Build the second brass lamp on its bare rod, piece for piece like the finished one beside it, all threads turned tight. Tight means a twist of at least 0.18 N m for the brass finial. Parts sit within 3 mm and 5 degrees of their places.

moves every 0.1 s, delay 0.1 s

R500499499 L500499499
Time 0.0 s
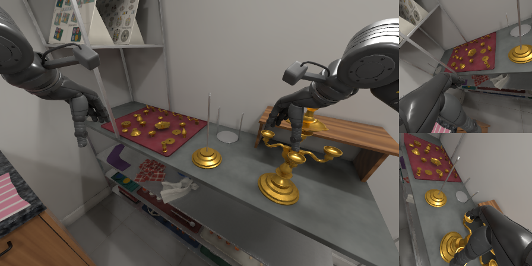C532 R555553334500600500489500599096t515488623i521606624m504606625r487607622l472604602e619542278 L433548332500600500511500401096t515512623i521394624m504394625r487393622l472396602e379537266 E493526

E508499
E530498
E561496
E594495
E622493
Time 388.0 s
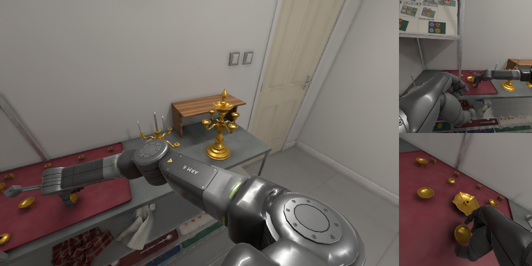C534 R374638337481598491454500589034t515513624i515581626m507543575r490540566l479539560e472573322 L389556222543571556564520426040t515480624i521426625m504426625r488425622l473423609e425551115 E453533

Rt500506500i500495500
hold
Rt500504500i500495500
Rt500503500i500495500
Rt500503500i500494500
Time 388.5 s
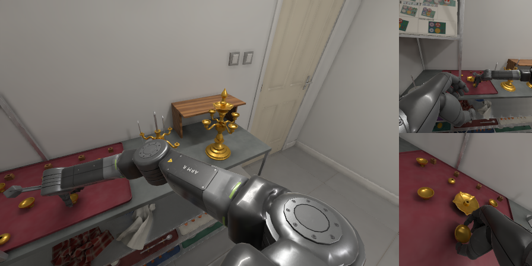C534 R374638337481598491454500589025t515519624i515575626m507543575r490540566l479539560e472573322 L389556222543571556564520426040t515480624i521426625m504426625r488425622l473423609e425551115 E453533

Rt500499500i500500499
Rt500504499i500495499m500500499
Rt501508499i501491499m500500497r500500498l500500498
Rt501512498i501488498r500500497l501500497
Rm500500497
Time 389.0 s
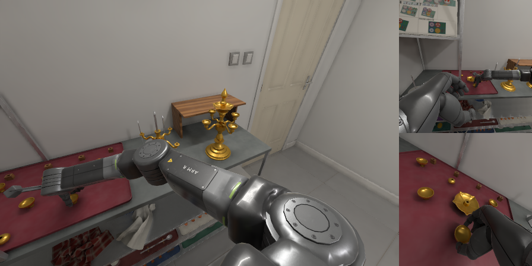C534 R374638337481598491454500589023t515520624i515573626m507543572r490540564l479539558e473573322 L389556222543571556564520426040t515480624i521426625m504426625r488425622l473423609e425551115 E453533

Rt500512498i501488498m500500497r500500497l501501497
Rm500500497r500500497
Rm500500497l500500498
Rm500500497r500500497l500500498
R501498501
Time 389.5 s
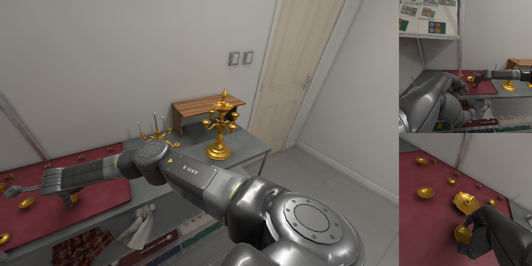C534 R374638337481598491454500589023t515520624i515573626m507544568r490540560l479540554e472573322 L389556222543571556564520426040t515480624i521426625m504426625r488425622l473423609e425551115 E453533

R501493501t501512498m500500497r500501497l500501498
R501486501
R501478500
R501471500m500501498r500501499l500501498
R501461500e502477506
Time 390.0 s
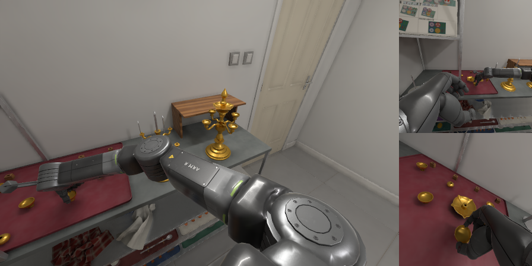C534 R374630337481598491454500589023t515520624i515572626m507544564r490541557l478541552e473568324 L389556222543571556564520426040t515480624i521426625m504426625r488425622l473423609e425551115 E453533

R501454501e501472505
R501458500r499501499
R501468500
R501474501
R501473501
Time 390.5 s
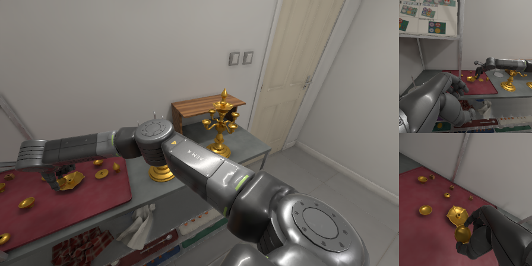C534 R374611337481598491454500589024t515520624i515572626m507545563r490542556l478542551e474558326 L389556222543571556564520426040t515480624i521426625m504426625r488425622l473423609e425551115 E453533

R501463500
R502452500
R506448502e503472500 Le500501500
R512449506500499499500e507472503
R522459513e519477513
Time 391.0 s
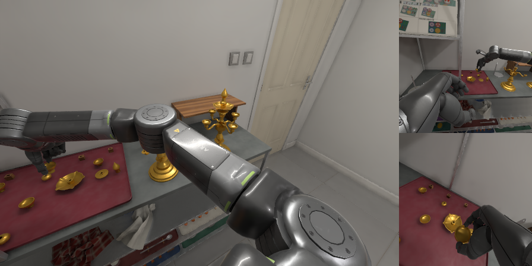C534 R376587338482598491453500588024t515520624i515572626m507545563r490542556l478542551e477546327 L389556222543571556564520426040t515480624i521426625m504426625r488425622l473423609e425551115 E453533

R532471518
R542483524
R548491527
R550495527e548498529
R550495525e549498525
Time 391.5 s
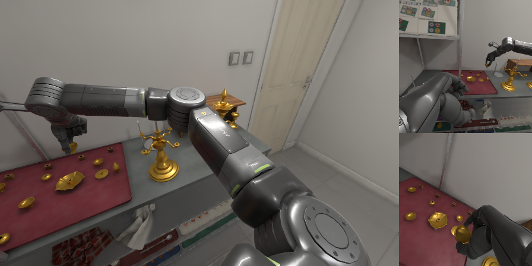C534 R398579350482598491453500588024t515520624i515572626m507545563r490542556l478542551e497541341 L389556222543571555564520426040t515480624i521426625m504426625r488425622l473423609e425551115 E453533

R551495520e549499521
R553495514499499500500e551500518
R555496507e551500514
R556495501
R556495496
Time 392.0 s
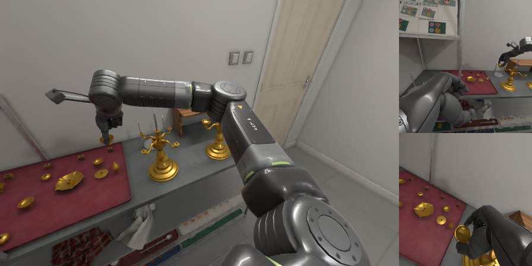C534 R426576355481598490453500588024t515520624i515572626m507545563r490542556l478542551e525541350 L389555221543571556564520426040t515480624i521426625m504426625r488425622l473423609e425551115 E453533

R555496491
R555497490
R554497493
R554497503500499499500e554505493
R552498514
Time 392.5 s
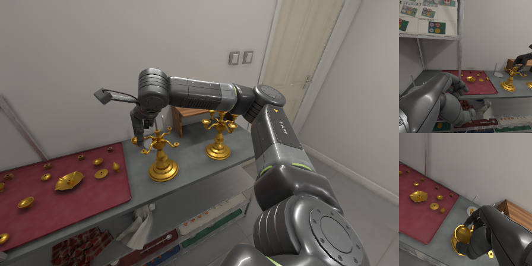C534 R454575352481598491452499588024t515520624i515572626m507545563r490542556l478542551e552544350 L389555222543571556564520426040t515480624i521426625m504426625r488425622l473423609e425551115 E453533

R547498526
R541499536
R534500544
R527501547
R517504551
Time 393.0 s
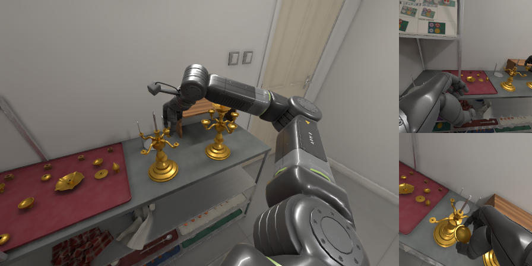C534 R475574371482598490452500588024t515520624i515572626m507545563r490542556l478542551e571551343 L389555222542571556564520426040t515480624i521426625m504426625r488425622l473423609e424551115 E453533

R505507552
R490510552
R477512548e470495512
R472513541e467493512
R474512533501500500500
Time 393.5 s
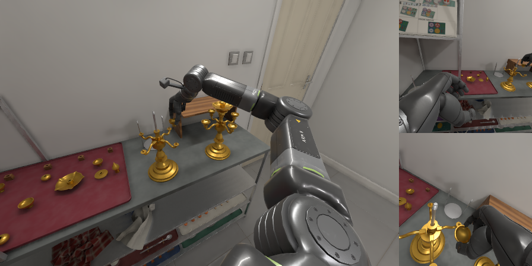C534 R470580396482598489451501587024t515520624i515572626m507545563r490542556l478542551e561550347 L389555221542572556564520426040t515480624i521426625m504426625r488425622l473423609e424551115 E453533

R483513521
R491514511
R496509504
hold
hold
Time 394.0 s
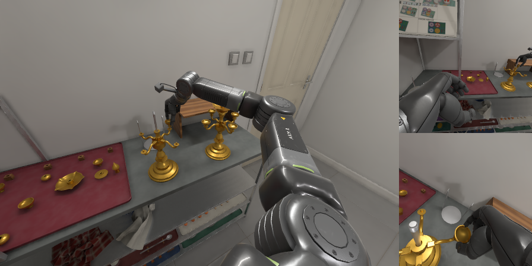C534 R466586402482598490451500587024t515520624i515572626m507545563r490542556l478542551e555551349 L389555221542572555564520426040t515480624i521426625m504426625r488425622l473423609e424551115 E453533

hold
hold
Rt500512498r500501500
R499499500
R498499500
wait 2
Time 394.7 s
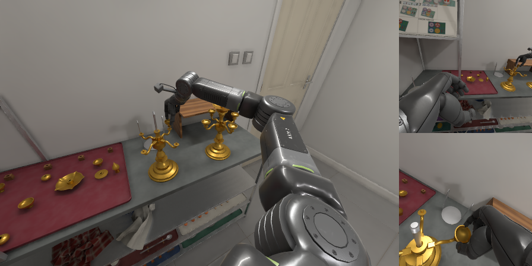C534 R465585402482598490451500587024t515520624i515572626m507545563r490543556l478542551e555551349 L389555222542572556564520426040t515480624i521426625m504426625r488425622l473423609e424551115 E453533

R500500500
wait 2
R500500500499499501500
R500501501497500502500
R500503502496500502500
R500504501
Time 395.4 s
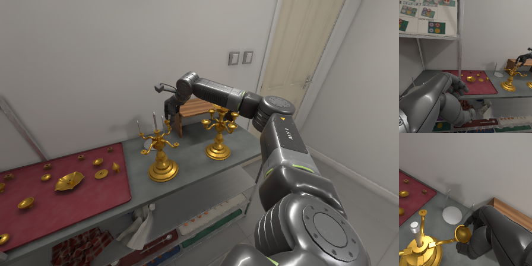C534 R465586402480597488451501587024t515520624i515572626m507545563r490543556l478542551e555551349 L389556222542572556564520426040t515480624i521426625m504426625r488425622l473423609e424551115 E453533

R500506501
R500507500
R500506500
R500503500
hold
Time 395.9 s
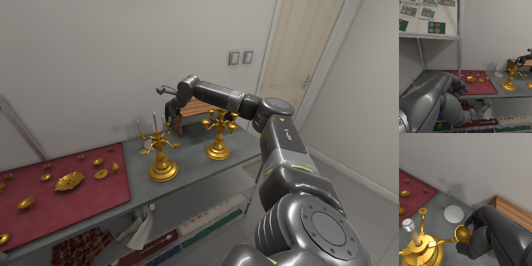C534 R465589402480597486451502587024t515520624i515573626m507545563r490543556l478542551e555552349 L389556221542572556564520426040t515480624i521426625m504426625r488425622l473423609e424551115 E453533

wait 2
Rt500506499i501494499
Rt501500500i500499500
Rt500499500i500501500
Rt500498500i500502500
Rt500498500i500502500
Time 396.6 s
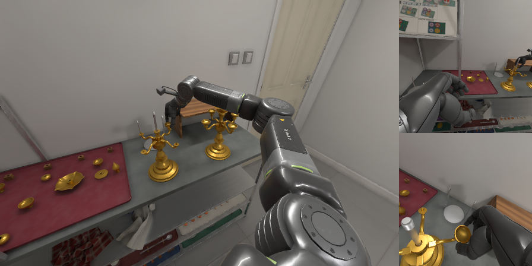C534 R465589402480597486451502587026t515518624i515574626m507545563r490543556l478542551e555552349 L389556221542572556564520426040t515480624i521426625m504426625r488425622l473423609e424551115 E453533

Rt500497500i500503500
Rt500495500i500506500m500499504r500499502l500499503
R499500500t500497500i500505500m500500506r500498506
Rm500500506r500499505l501498506
Rm500500506l500499504
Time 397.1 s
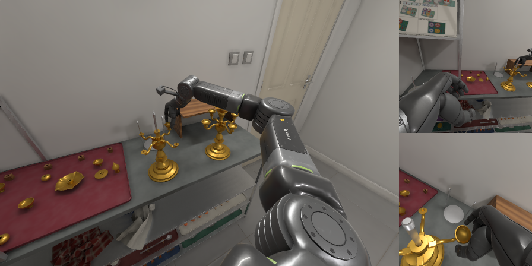C534 R465589402480597486451502587033t515514624i515580626m507544569r490541561l478540554e555552350 L389556222542572556564520426040t515480624i521426625m504426625r488425622l473423609e424551115 E453533

Rm500499505r500500502l500500503
Rr500500502l500500502
Rr500500502
Rm500500501r500500502
Rl501500501
R500496500
R500489500r500499501
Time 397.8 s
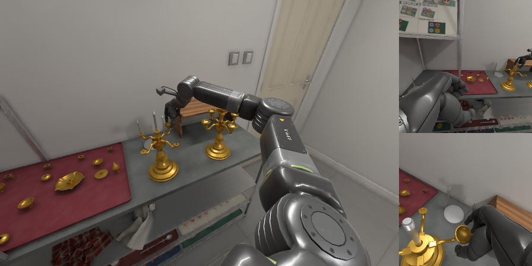C534 R465589402480597486451502587033t515514624i515581626m507543574r490541565l478540559e555552349 L389556222542572556564520426040t515480624i521426625m504426625r488425622l473423609e424551115 E453533

R501481500l500499501
R503473499r500499501
R511472494499499500500
R523475487499497501500
R534483478500496500500
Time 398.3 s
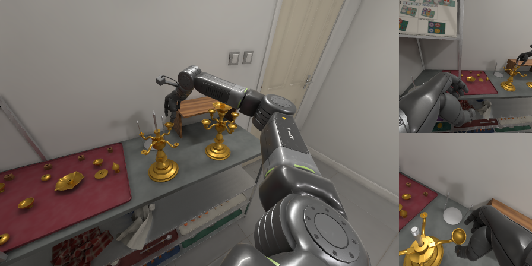C534 R469578400480597485450503587033t515514624i515581626m507543574r490540566l478539560e559550348 L389556222543571556564520426040t515480624i521426625m504426625r488425622l473423609e425551115 E453533

R540488469500496500500
R538495462500495500500
R535501457500495501500
R529507455499495500500
R524512453499494500500
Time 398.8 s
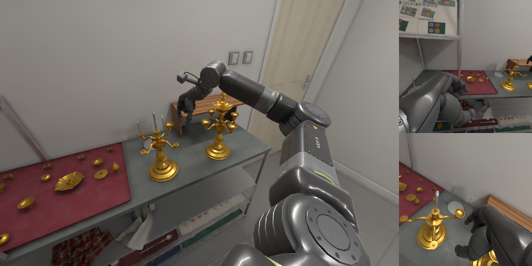C534 R487575382480597485443501582033t515514624i515581626m507543574r490540566l478539560e581555338 L389555222542572556564520426040t515480624i521426625m504426625r488425622l473423609e424551115 E453533

R524514453499494500500
R529511455499495500500e536513469
R536504460499495500500e534517465 Le500501500
R543498467499494500500e532520462
R547493473499494500500e530521460
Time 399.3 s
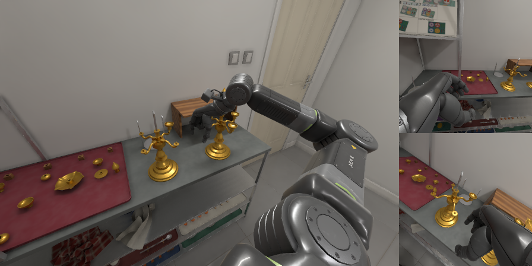C534 R504578358481597484436500577033t515514624i515581626m507543574r490540566l478539560e599562320 L389555221542572556564520426040t515480624i521426625m504426625r488425622l473423609e424551115 E453533

R548492476499495500500e526520459
R547491478499495500500e520522462
R545490480499495500500
R536492484499495500500
R525495489
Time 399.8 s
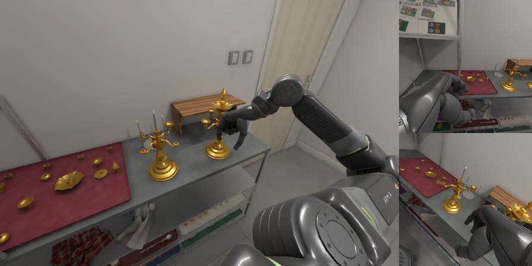C534 R529574346482597482429500571033t515514624i515581626m507543574r490540566l478539560e609572301 L389555222542572556564520426040t515480624i521426625m504426625r488425622l473423609e423551115 E453533

R513497494
hold
hold
R499500501
R500500501500499500500
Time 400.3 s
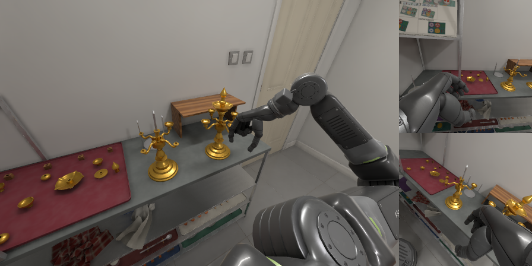C534 R534573343482597481428500570033t515514624i515581626m507543574r490540566l478539560e609573299 L389555222542572556564520426040t515480624i521426625m504426625r488425622l473423609e423551115 E453533

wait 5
R498500501
hold
hold
hold
hold
Re505488491
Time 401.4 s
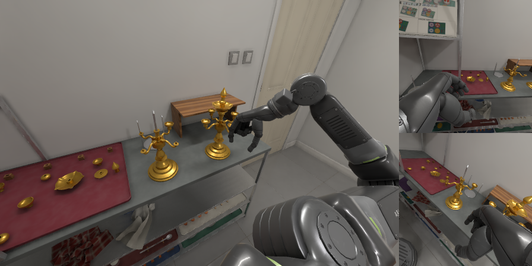C534 R534573343482597481427500569033t515514624i515581626m507543574r490540566l478539560e609573299 L389555222542572556564520426040t515480624i521426625m504426625r488425622l473423609e424551115 E453533

Re509478484
Re509475483
Re507476485 Le502500499
Re506475484
Re505472483
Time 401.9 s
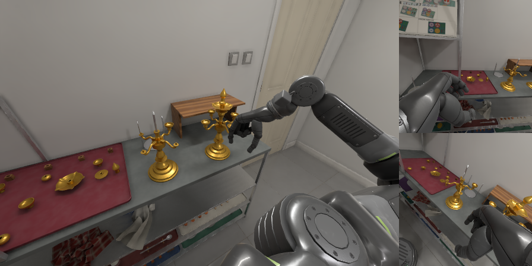C534 R534574343482597481427500569033t515514624i515581626m507543574r490540566l478539560e613561292 L389556222542572556564520426040t515480624i521426625m504426625r488425622l473423609e424551115 E453533

Re504473483
Re502472484
Re500470484
Re499469484
Re497469485
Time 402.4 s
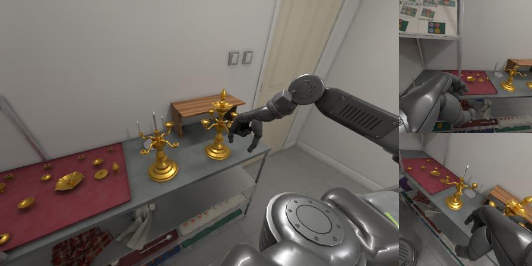C534 R534573343482597481427500569033t515514624i515581626m507543574r490540566l478539560e613545284 L389555222542572556564520426040t515480624i521426625m504426625r488425622l473423609e424551115 E453533

Re495469486
Re496477488
hold
hold
hold
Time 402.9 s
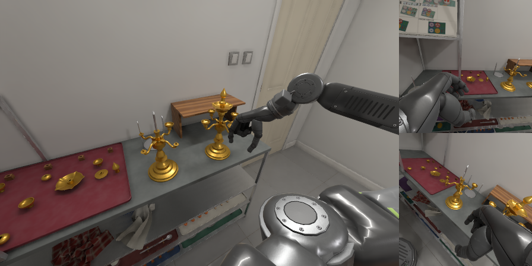C534 R534574343482597481428500569033t515514624i515581626m507543574r490540566l478539560e612535280 L389555222542571556564520426040t515480624i521426625m504426625r488425622l473423609e424551116 E453533

hold
B500500504
B501499511
B502498520
B503497528
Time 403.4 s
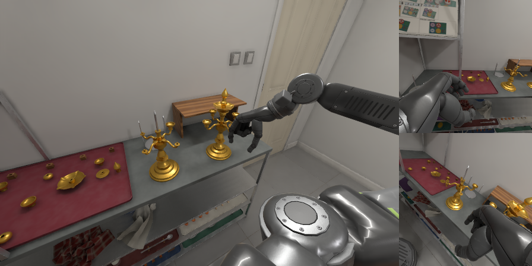C534 R534573344482597481428500569033t515514624i515581626m507543574r490540566l478539560e611536282 L389555222542571556564520426040t515480624i521426625m504426625r488425622l473423609e425551115 E453533

B503496535
B504496541
B505496548
B506495554
B506494560
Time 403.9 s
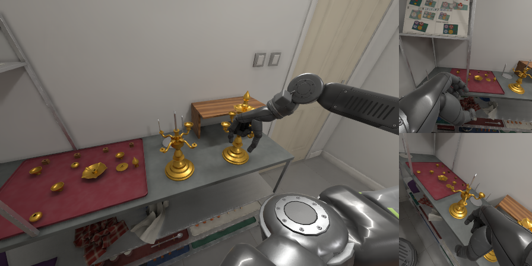C534 R534574344482597481428500569033t515514624i515581626m507543574r490540566l478539560e611536283 L388555222542572556564520426040t515480624i521426625m504426625r488425622l473423609e426551115 E453533

B506494566
B507493570
B507493573
B508493577
B508493580
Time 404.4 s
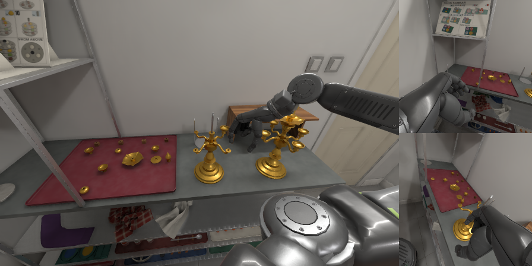C534 R534574344482597481428500569033t515514624i515581626m507543574r490540566l478539560e610536284 L388555222542572556564520426040t515480624i521426625m504426625r488425622l473423609e427551114 E453533

B508492582
B508492583
B509492584
B509492584
B508493581
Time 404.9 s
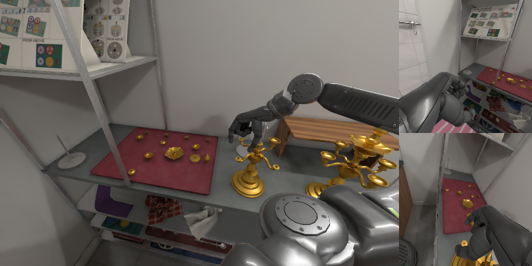C534 R533574344482597481428500569033t515514624i515581626m507543574r490540566l478539560e610536285 L388555222542571556564520426040t515480624i521426625m504426625r488425622l473423609e427551114 E453533

B508493579
B508493576
B507493574
B506493570
B506494566
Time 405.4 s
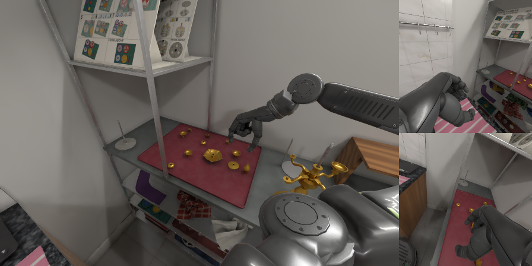C534 R534574343482597481428500569033t515514624i515581626m507543574r490540566l478539560e611535284 L389555222542571556564520426040t515480624i521426625m504426625r488425622l473423609e427551114 E453533

B506494560
B506495554
B505495548
B504496540
B503497534
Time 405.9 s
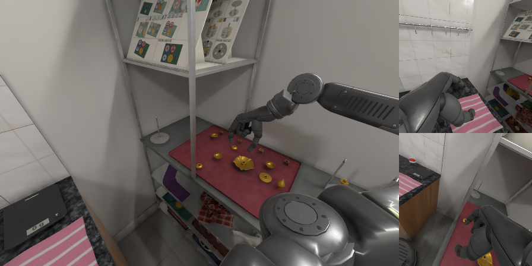C534 R534574343482597481427500569033t515514624i515581626m507543574r490540566l478539560e611535282 L389555222542572556564520426040t515480624i521426625m504426625r488425622l473423609e425551114 E453533

B502498527
B502498519
B501499510
hold
hold
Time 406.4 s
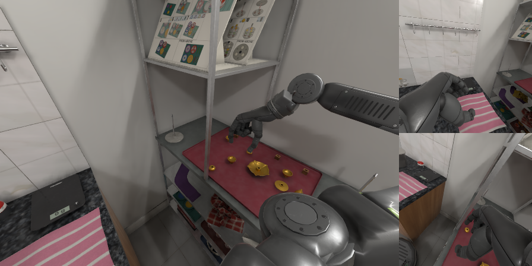C534 R534574343482597481428500569033t515514624i515581626m507543574r490540566l478539560e612536280 L389555222542572556564520426040t515480624i521426625m504426625r488425622l473423609e424551115 E453533

hold
hold
hold
R504500506500502500500t500499500
R510501512500504500500
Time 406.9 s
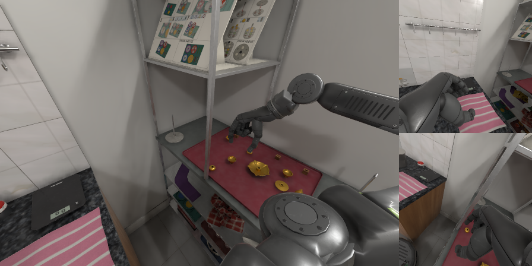C534 R534574344482597481428500569033t515514624i515581626m507543574r490540566l478539560e612536280 L389555222542572556564520426040t515480624i521426625m504426625r488425622l473423609e424551115 E453533

R519502521500506499500
R527504529500509499500
R532505534500511499500
R536505538500512499500
R537504539500513499500
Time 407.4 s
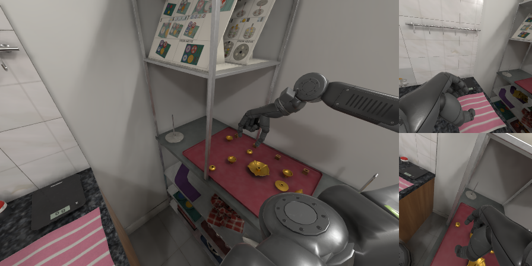C534 R547575357480597484439500579034t514513624i515581626m507543574r490540566l478539560e612536282 L389555222542571556564520426040t515480624i521426625m504426625r488425622l473423609e423551115 E453533

R537504539501513499500
R537505539501513499500
R536505538501513499500
R536505538500513499500e496497515
R536504539501513498500
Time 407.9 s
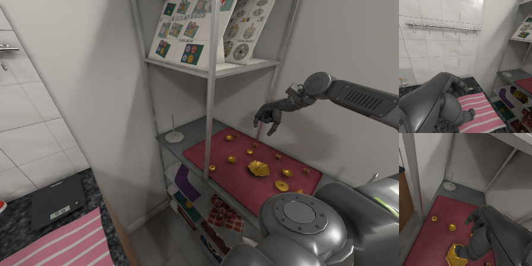C534 R567578377478597489459501591034t514513624i515581626m507543574r490540566l478539560e610536289 L388555222542572556564520426040t515480624i521426625m504426625r488425622l473423609e423551115 E453533

R534506540501513498500
R532509541501514499500
R523517542500515499500
R512524541501516498500
R497531538501516498500
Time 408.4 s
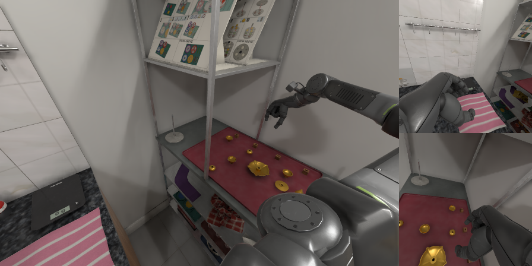C534 R584585399477597495484501599034t514513624i515581626m507543574r490540566l478539560e606538302 L388555222542572556564520426040t515480624i521426625m504426625r488425622l473423609e423551115 E453533

R486536535501515498500
R478538530501514499500
R474538528501513499500
R471535528501510499500
R471532528501507499500
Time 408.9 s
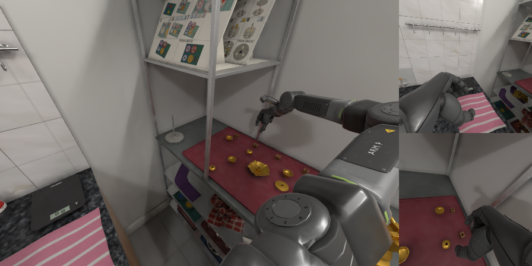C534 R576604416479598501509501600034t514513624i515581626m507543574r490540566l478539560e598542318 L389555222542572556564520426040t515480624i521426625m504426625r488425622l473423609e424551115 E453533

R474525525501504500500
R480517520500502500500
R484511516
R484510515
R478514521
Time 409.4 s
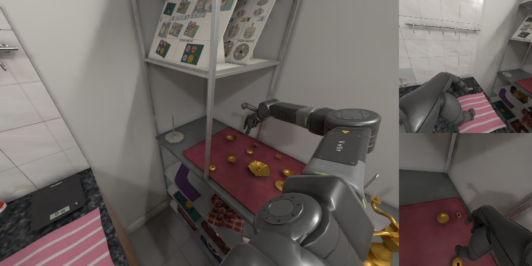C534 R566615427479598502514501599034t514513624i515581626m507543574r490540566l478539560e591553329 L389555222542572556564520426040t515480624i521426625m504426625r488425622l473423609e424551115 E453533

R472520528
R470522531
R473520529
R480514521
R487509513
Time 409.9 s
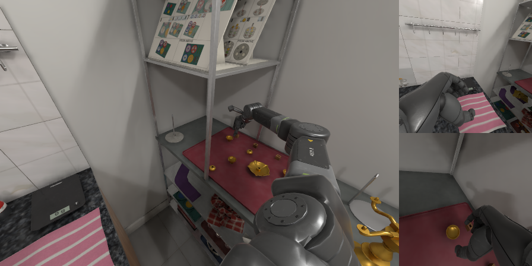C534 R553625441479598502514501599034t514513624i515581626m507543574r490540566l478539560e575570340 L389555222542572555564520426040t515480624i521426625m504426625r488425622l473423609e424551114 E453533

R494503506
hold
hold
hold
R499504500
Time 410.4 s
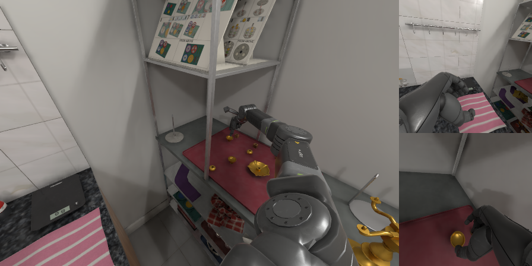C534 R551627444479598502514501599034t514513624i515581626m507543574r490540566l478539560e572571342 L389555221542572556564520426040t515480624i521426625m504426625r488425622l473423609e424551115 E453533

R500509499501500500500
R500516499
R500520499
R499521499
R499516500
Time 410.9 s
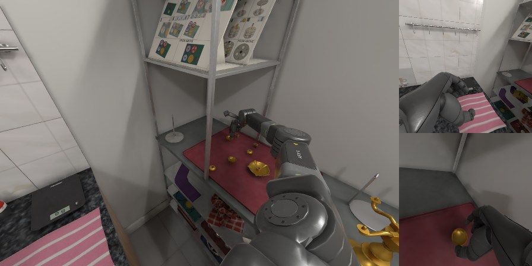C534 R551635443479598503514500599034t514513624i515581626m507543574r490540566l478539560e571575342 L389555221542572556564520426040t515480624i521426625m504426625r488425622l473423609e424551115 E453533

R498509500
hold
hold
Rt500503500i500497500
Rt500505500i500495500
Ri500495500
